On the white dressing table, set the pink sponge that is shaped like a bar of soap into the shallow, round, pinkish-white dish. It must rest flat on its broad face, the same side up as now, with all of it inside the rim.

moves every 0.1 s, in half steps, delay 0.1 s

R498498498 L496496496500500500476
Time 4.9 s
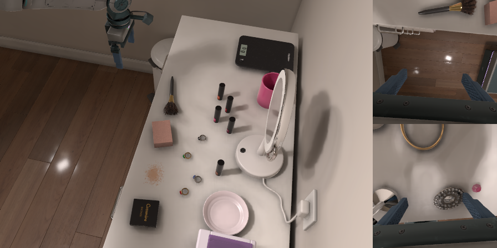C556 R472694160500600500480500402110e389671176 L450699450500600500480500402110e382607401

L505498487500508498500
L515502470499520494500
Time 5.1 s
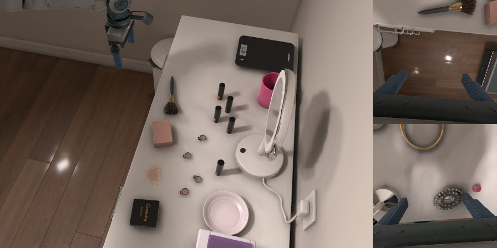C556 R472694160500600500480500402110e389671176 L450699450500600500480500402110e382607401

L528508453497532492500
L533510441497538490500
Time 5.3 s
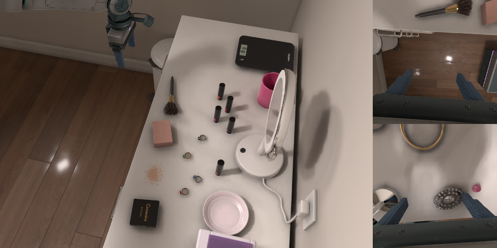C556 R472694160500600500480500402110e389671176 L452700447501600500474500403086e382607401

L538512434495542488500
L540512432495544488500
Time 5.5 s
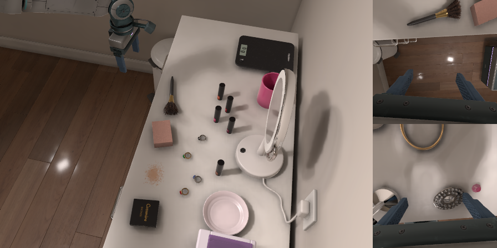C556 R472694160500600500480500402110e389671176 L455701443504600499464500407086e382608401

L540514432495544488500
L540514432495544488500
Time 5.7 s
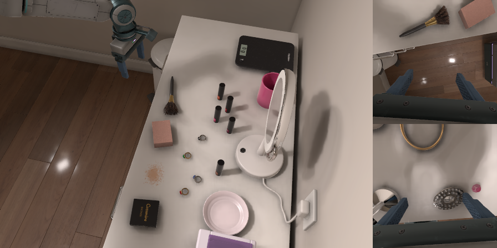C556 R472694160500600500480500402110e389671176 L459702437506600496453500412086e382609401

L540514430493546491500
L538514430493546491500
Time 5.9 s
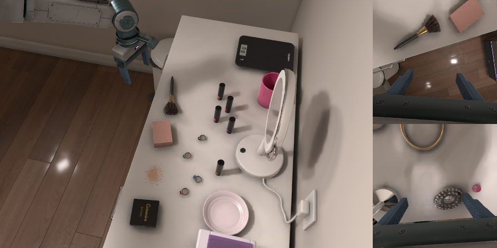C556 R472694160500600500480500402110e389671176 L462704432509599494442500419086e382611400

L538516430491546491500
L538518432491544491500
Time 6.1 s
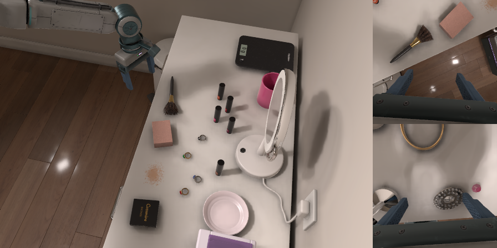C556 R472694160500600500480500402110e389671176 L465705426510599491432500427086e382615399

L538522434491544493500
L536526434491544493500
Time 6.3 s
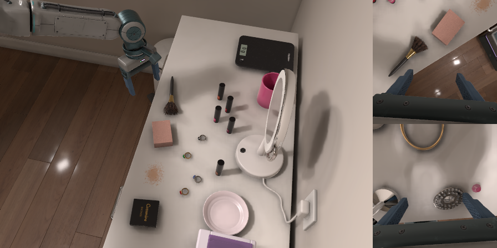C556 R472694160500600500480500402110e389671176 L469707421511599487423500436086e383619397

L534528434489544493500
L534530434489544493500
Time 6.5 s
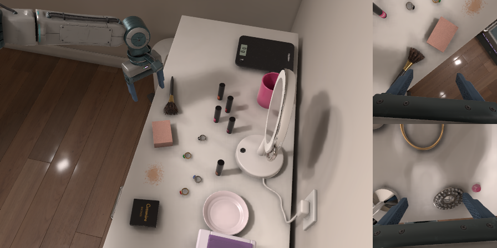C556 R472694160500600500480500402110e389671176 L472709416511598483416500446086e385624394

L532532437489544495500
L532536439489544495500
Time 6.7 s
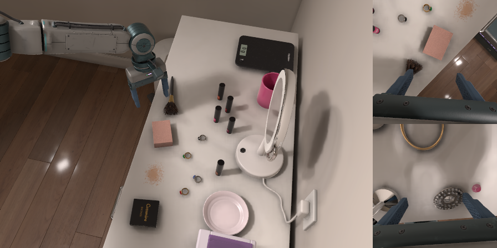C556 R472694160500600500480500402110e389671176 L474712411510597479410500457086e388629391

L529536441490544497500
L525536445490540497500
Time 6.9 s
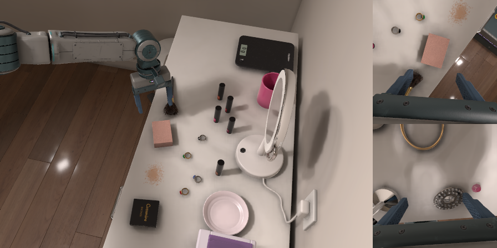C556 R472694160500600500480500402110e389671176 L477714408509597475406500466086e392634387

L518528458492532497500
L510516475
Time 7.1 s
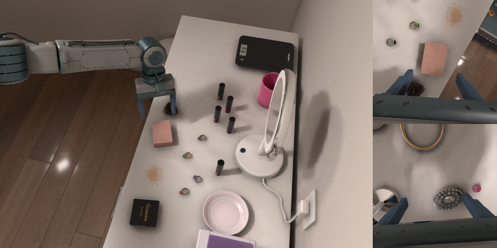C556 R472694160500600500480500402110e389671176 L479718403506596472403500477086e396638383

hold
hold
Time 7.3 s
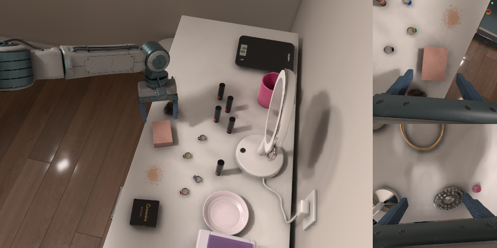C556 R472694160500600500480500402110e389671176 L481720400505595469401500485086e399640380

hold
hold
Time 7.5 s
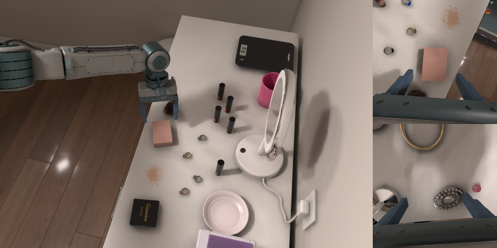C556 R472694160500600500480500402110e389671176 L480720400505595469401500485086e400641380

hold
hold
L498494496
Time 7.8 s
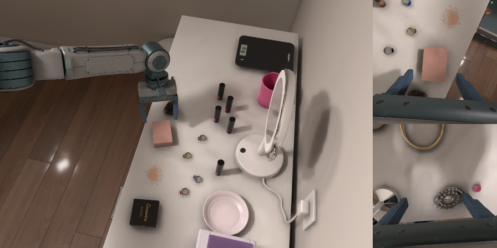C556 R472694160500600500480500402110e389671176 L480720400505595469401500485086e400641380

L496492496
hold
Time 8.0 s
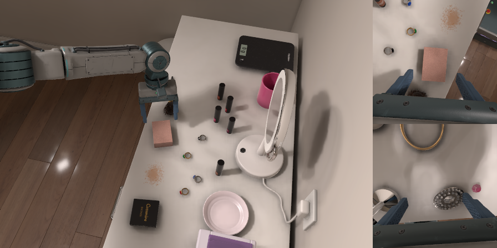C556 R472694160500600500480500402110e389671176 L481720400505595469401500485086e400641380

hold
hold
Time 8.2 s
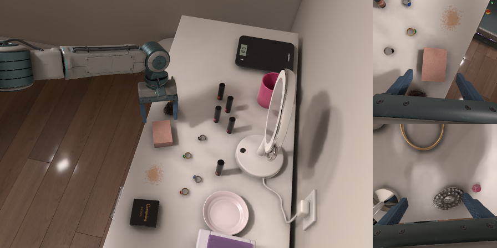C556 R472694160500600500480500402110e389671176 L480720400505595469401500485086e399640380

hold
L501516490
L502536482502500500500
